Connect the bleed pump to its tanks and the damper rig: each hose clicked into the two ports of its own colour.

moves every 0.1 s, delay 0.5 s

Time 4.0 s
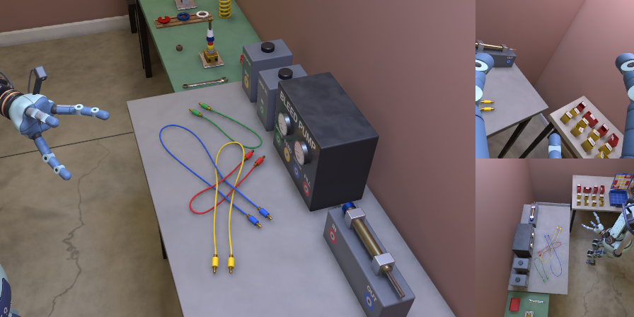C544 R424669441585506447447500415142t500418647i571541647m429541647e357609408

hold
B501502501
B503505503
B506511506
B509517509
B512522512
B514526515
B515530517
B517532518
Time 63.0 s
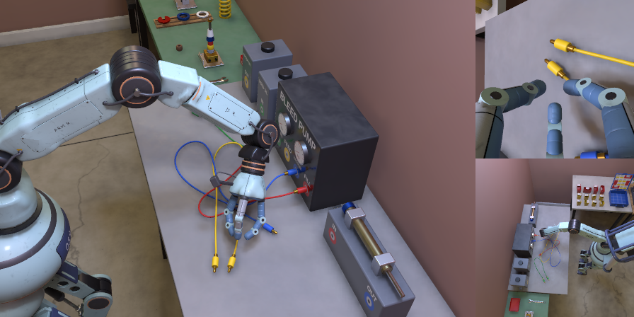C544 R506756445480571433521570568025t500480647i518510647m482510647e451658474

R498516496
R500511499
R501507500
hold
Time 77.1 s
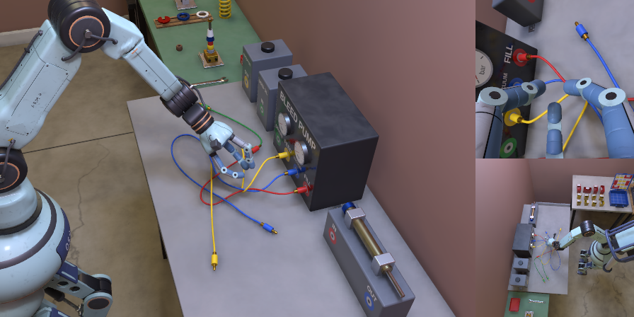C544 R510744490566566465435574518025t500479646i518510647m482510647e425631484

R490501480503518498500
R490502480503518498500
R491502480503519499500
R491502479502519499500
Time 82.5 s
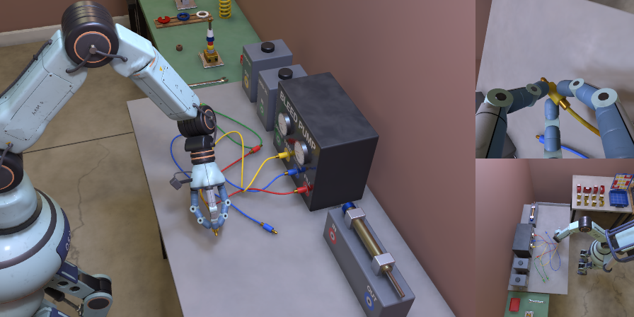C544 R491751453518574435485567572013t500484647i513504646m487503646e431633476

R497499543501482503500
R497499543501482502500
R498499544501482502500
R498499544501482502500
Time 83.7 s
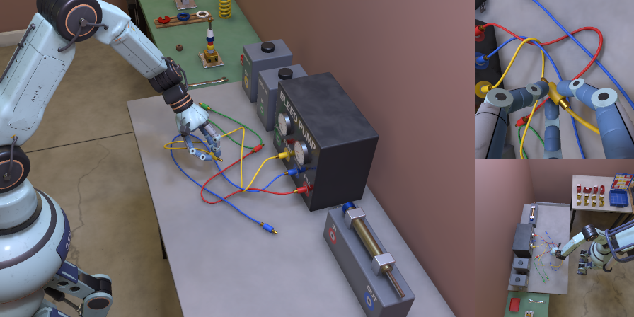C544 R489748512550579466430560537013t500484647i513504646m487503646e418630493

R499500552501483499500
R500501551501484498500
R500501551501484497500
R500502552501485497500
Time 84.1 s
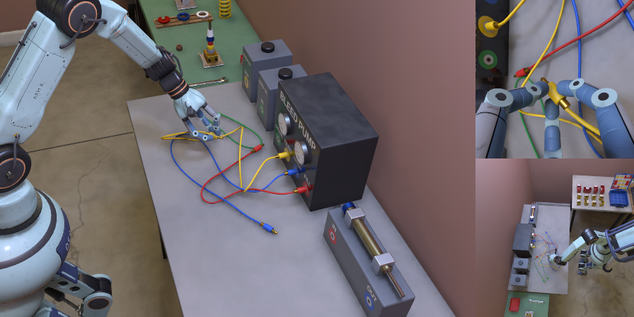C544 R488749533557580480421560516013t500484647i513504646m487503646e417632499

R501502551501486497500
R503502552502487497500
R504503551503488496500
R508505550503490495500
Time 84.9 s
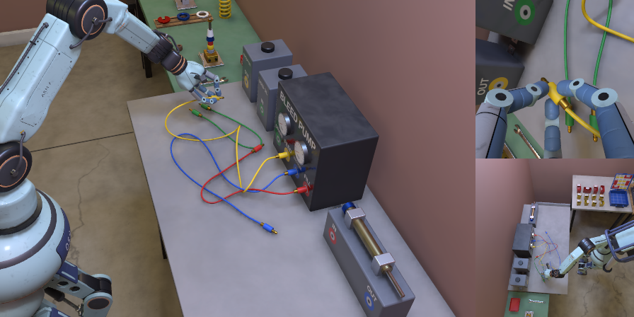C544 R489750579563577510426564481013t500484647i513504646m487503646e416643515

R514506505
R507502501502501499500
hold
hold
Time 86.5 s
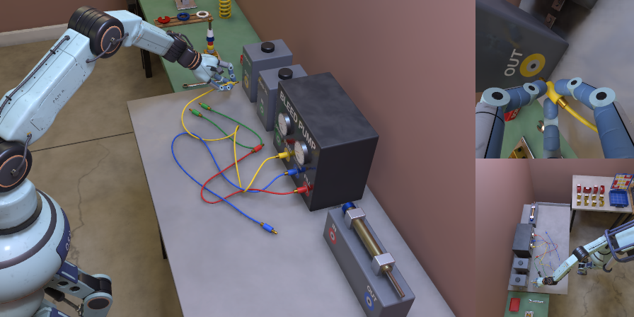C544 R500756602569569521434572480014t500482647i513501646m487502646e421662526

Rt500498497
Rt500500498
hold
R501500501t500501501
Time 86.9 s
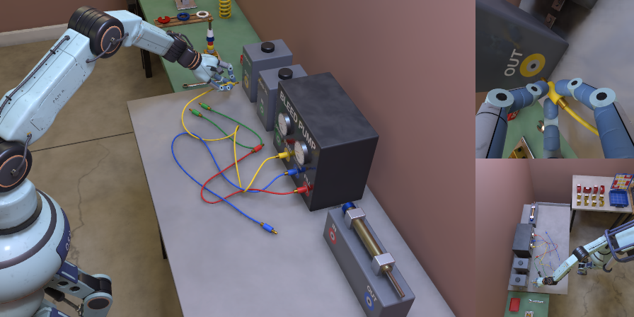C544 R500756602569569521434572480013t500483647i513502646m487502646e421662526

R507501502499499502500
R513502503499499504500
R514503504
R511502503500500502500
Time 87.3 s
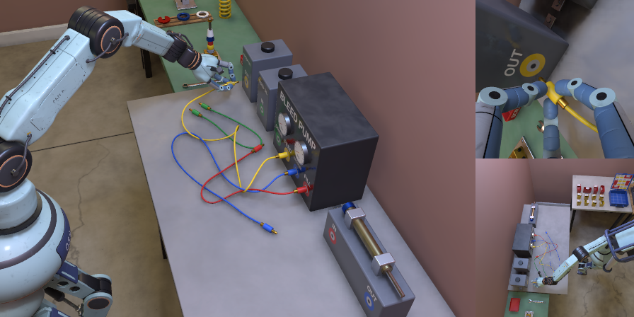C544 R500756602569569521434572480014t500482645i513501646m487502646e421662526

R508500502
R507500502
R507500502
R507499503499500500500
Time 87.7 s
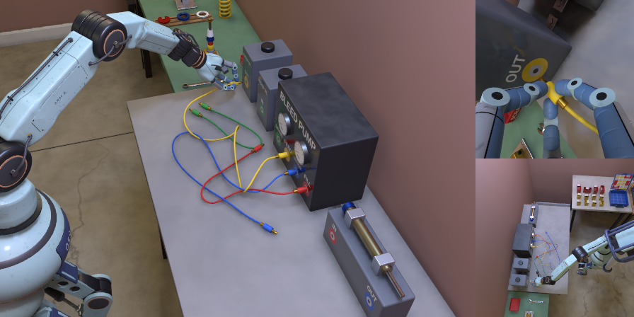C544 R504757602566572521431569479013t500482646i513501646m487502646e422664526

R507499504492500498500t500501501
R507500504486500495500t500501502
R506501505483500494500
R504501504483500494500t500501501i480496490
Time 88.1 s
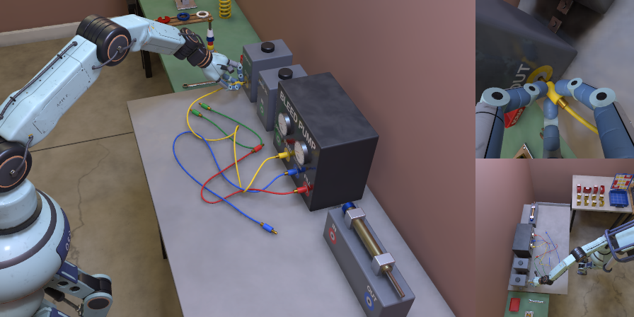C544 R507758603565573521430568479013t500482646i513502646m487502646e424668526

R503501502489500496500i481494489
R504501501497500499500t500500499
R504501499507500502500
R505501498514500504500
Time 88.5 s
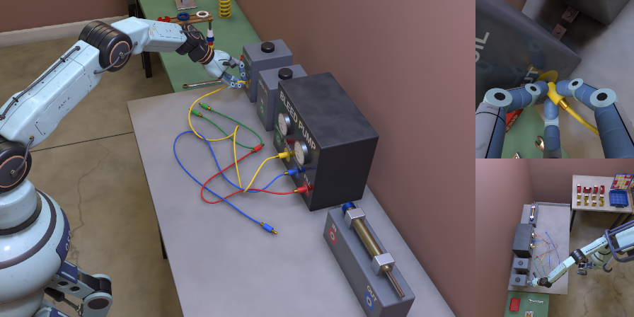C544 R509757604568573511433567469013t500483647i513503646m487503646e424674529

R505500498517500505500
R504500498517500505500t500499500
R504500499511500503500
Rt500498500
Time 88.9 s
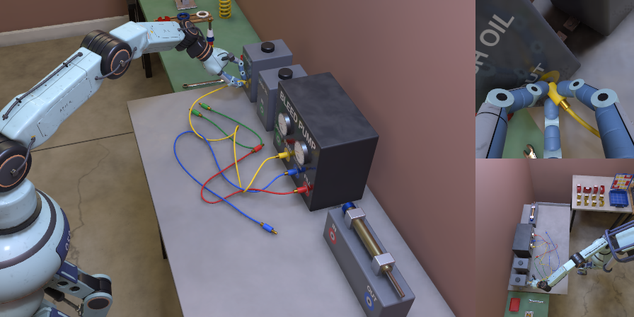C544 R509757605570571503435565461013t500484647i513504646m487503646e422683533

Ri482496491m520494489
hold
Ri487496493m515495492
R502500500t500499500i495499498m505498498
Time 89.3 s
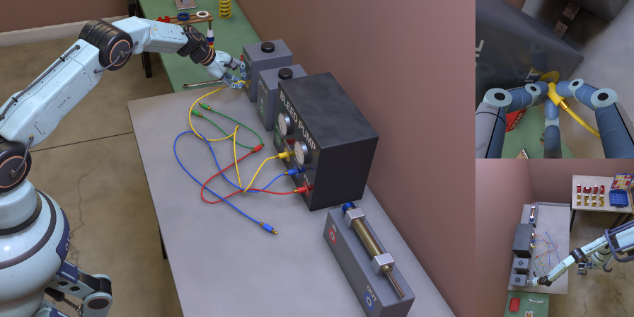C544 R510757604565573519431568477013t500483647i512503645m486504646e425672528

R500500499i501500500m499500500
R499501499t500497500i503502500m498502500
R498501499t500496500m498502499
R497500500
R496500499m499501500
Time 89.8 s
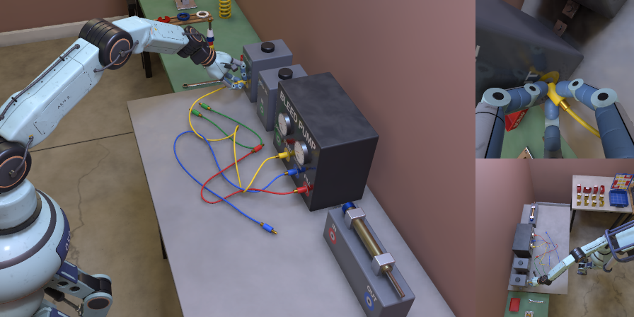C544 R510757604565573520430568478014t500483646i512503645m486504646e425671527

R494501498501501498500t500501500
R492501498502501496500i502502500m498502500
R492500499501500495500i502503501m499503500
R494500499501500496500i502504501m500503500
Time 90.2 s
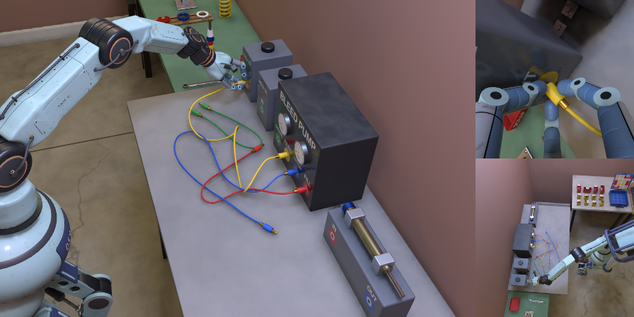C544 R509757604565573520430568478019t500480646i515504645m484505647e425670527

Ri501503501m500503500
Rt500500501
Rm500501500
Ri500501500
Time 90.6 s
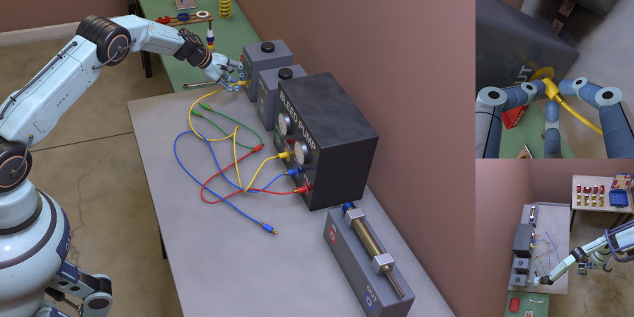C544 R507757603568571521432571480021t500480646i516505645m482506646e424668527

Rt500499500i491496500m509495500
Ri483491495m517491495
hold
hold
hold
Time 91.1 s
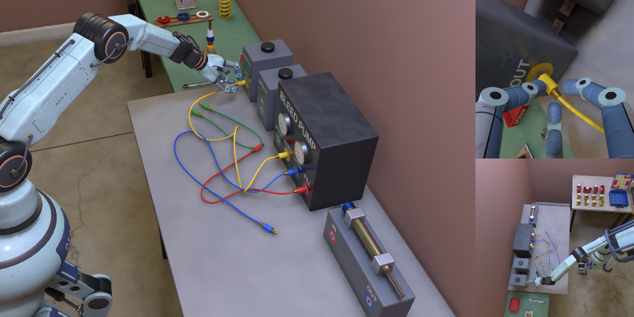C544 R506757603570568522435573480024t500480647i517509646m482510646e423666527

hold
hold
hold
hold
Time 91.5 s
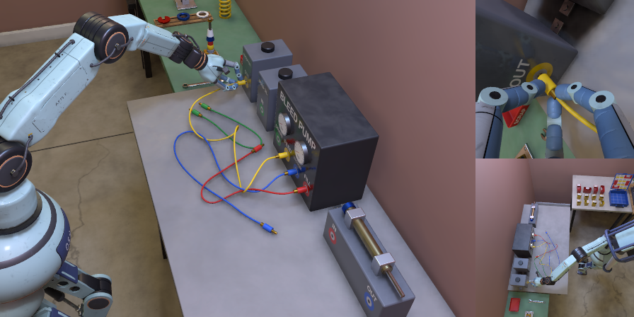C544 R505757603570568522435573480010t500479647i508504645m491504645e423666527

hold
R503500501
R506500502
R508500502i491496495
R509500502i485493491
R510500503i481489487m510494495
R512500503i478485483m516490490
R513500503i479483481m521486486
R514500504i480481481
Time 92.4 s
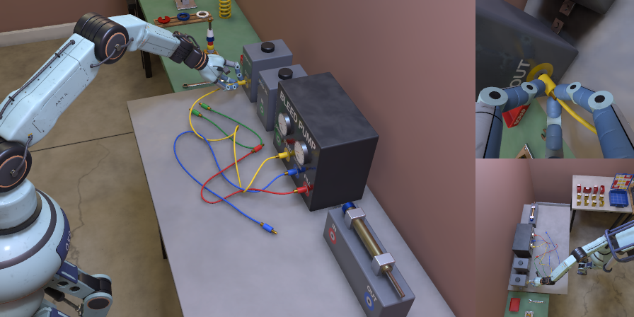C544 R506757603570568522435573480010t500479647i508504645m492504645e423667527

R515500504i481479480
R515500504
hold
hold
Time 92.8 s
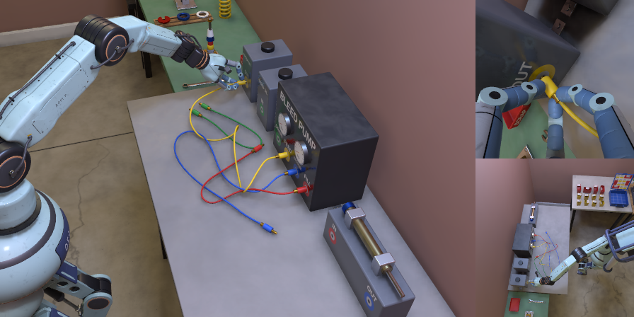C544 R507757604570569521434573480011t500479647i506507645m492506645e423668527

R509498501t500501500i509505502m502497497
R504499500i512506503m484507503
R499500498i513506503m482507503
R494500497m482505503
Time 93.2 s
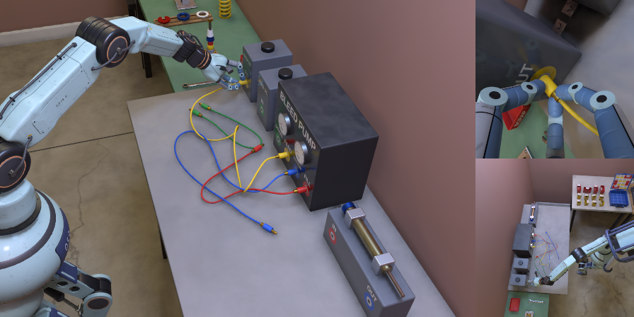C544 R508758604569569521434572480010t500479647i508505644m494505644e424670527

R490495497i501501500m495502501
R488488495499499501500i498499500m503499500
R485481487i497498499m505498499
R482475477498501502500
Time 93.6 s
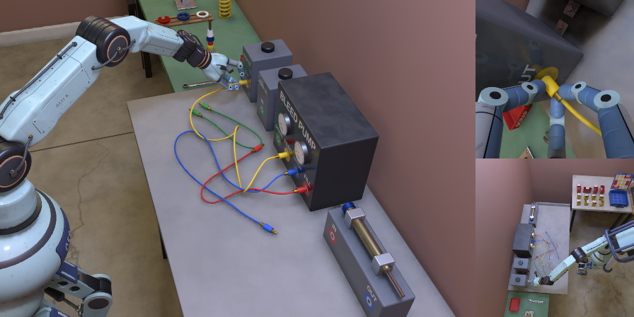C544 R508757604570568521435573480016t500480647i513508645m492508644e424669527

R486478464498504503500
R493486454498506503500i499500500
R500493449497507503500
R504496448497509502500
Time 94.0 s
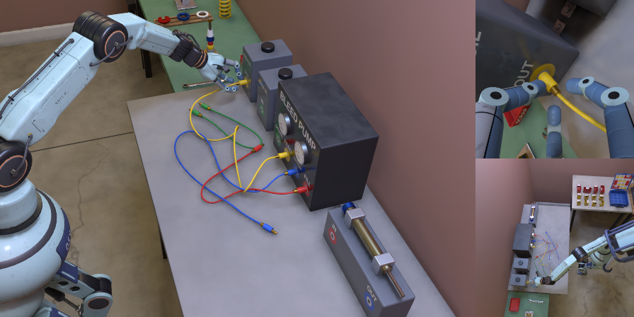C544 R505755603570568522435573480029t500480647i520511647m479512647e422664526

R505498447498510502500
R505499448499511502500
R505499448499511502500
R506500448499511501500
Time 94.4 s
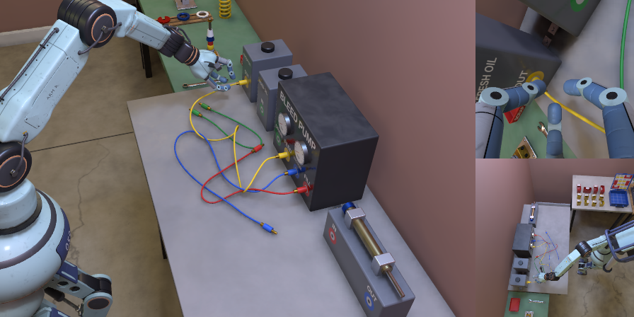C544 R499746589568571517432571481025t500480647i518510646m482510646e419649517

R507500449500512500500
R507501449500512500500
R507501448500512500500
R507501449500512500500
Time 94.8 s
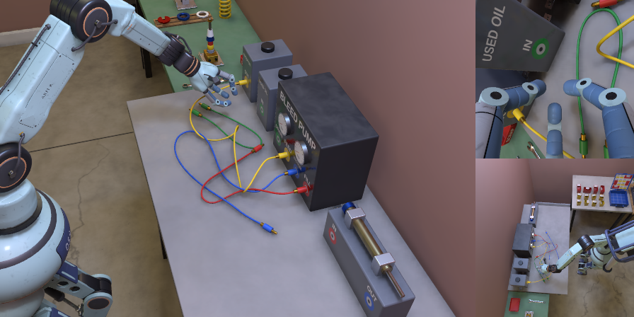C544 R501745566568573507428568489025t500480647i517510647m482510646e419640508

R507501449501513499500
R507501449501513499500
R507502449500513499500
R508502450500513499500
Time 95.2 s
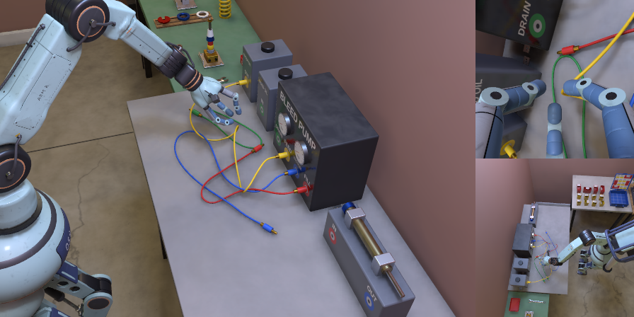C544 R503745543568573496427568501025t500480647i517510647m482510646e420635500

R508502450500513498500
R507503449500513498500
R507504450501513498500
R508504449501513498500
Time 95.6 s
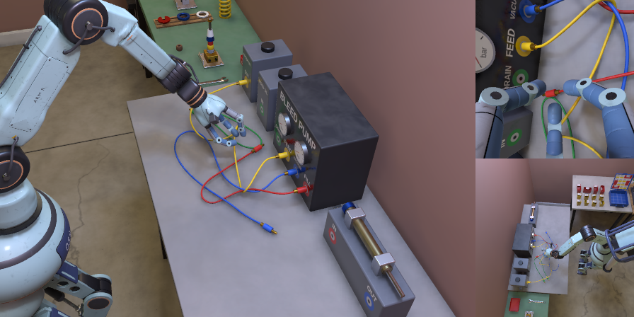C544 R506745521567573484429568516025t500480647i517510647m482510646e422632492

R509506450500513498500
R509509453499512499500
R508514463499509500500
R507517473498506501500
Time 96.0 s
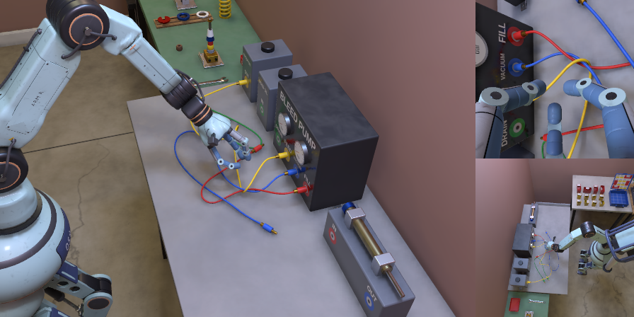C544 R509746498564571472435570529025t500480647i517510647m482510646e424631486

R505517485498504502500
R504512494
R502506499
hold
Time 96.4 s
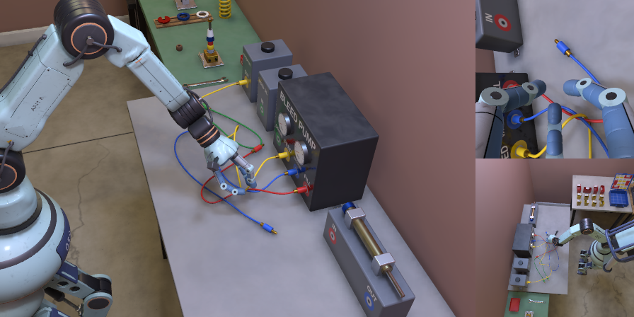C544 R513749476560570461443571541025t500480647i517510647m482510646e429632479

hold
R504502497
R509504494500501500500
R516508490500502500500
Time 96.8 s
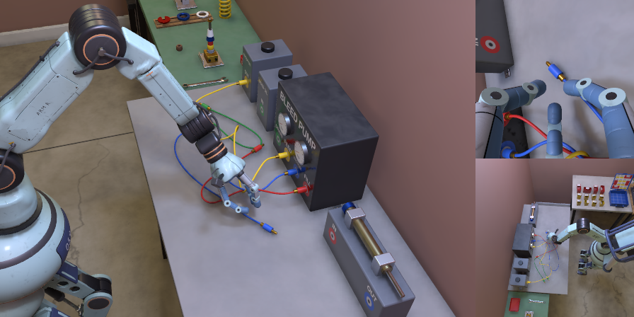C544 R515755468556571456445571544025t500480647i517510647m482510646e434637478

R520510487500502500500
R518514488
R514517490500501500500
R508517494
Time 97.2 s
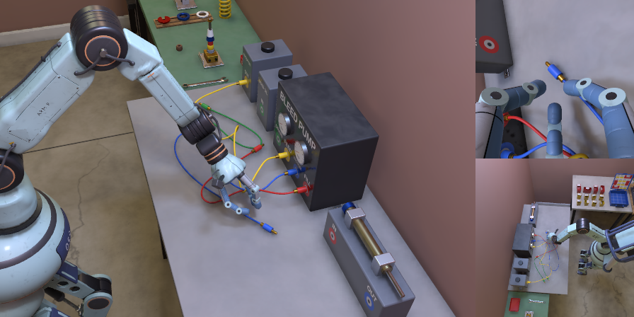C544 R516756468556570456445571544025t500480647i517510647m482510646e435638478

R504514498
R501510500
R500506500
R500503500
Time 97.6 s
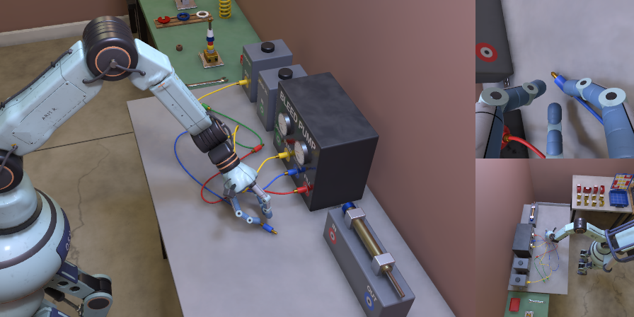C544 R523761463554571455445571545025t500480647i517510647m482510646e441643476

hold
R500502499
hold
Rt500503500i491496501m509496501
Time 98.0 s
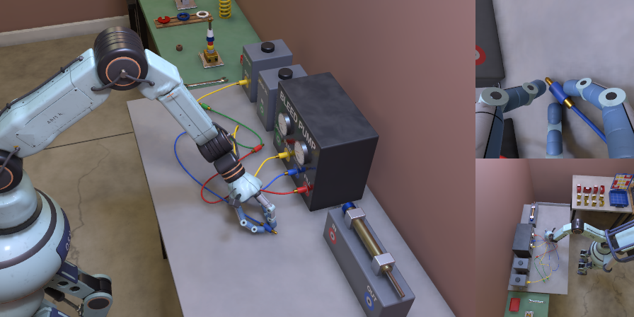C544 R525767461554571454446571545025t500480647i517510647m482510646e444648476

Ri480490491m521489491
Ri482491491m518491492
Ri484496491m516496492
Ri485499493m515500494
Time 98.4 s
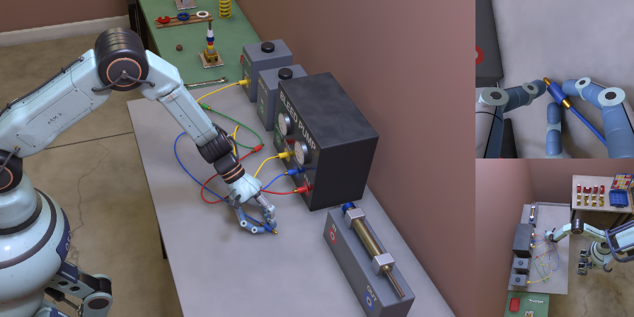C544 R525767461554571454446571545024t500480647i517509646m482509646e445649477

Rt500501499i485500493
Rt500502499
hold
hold
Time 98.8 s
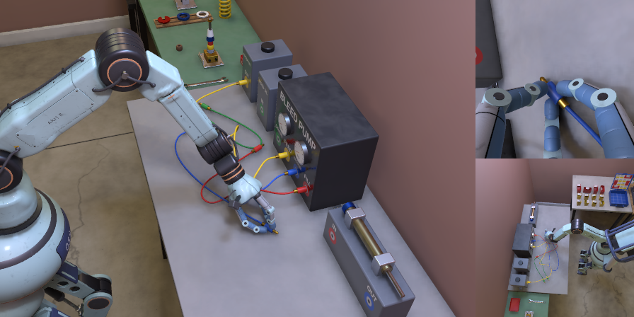C544 R525768461554571454446571545014t500482647i513503646m487502646e445649476

hold
R500493500500500499500
R500484500501499499500
R500471496502495500500
